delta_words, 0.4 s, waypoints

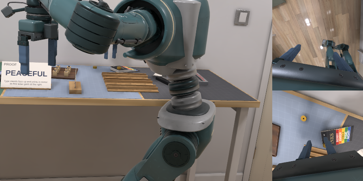R -109 364 1811, 1 100 -1, 75 0 66, 42. L -240 220 900, 0 100 0, 34 0 94, 110. Base. Camera 1264, 2 29 96, 100 -8 0

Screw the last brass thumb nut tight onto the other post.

R left 22 away 10 ccw 35 L right 0
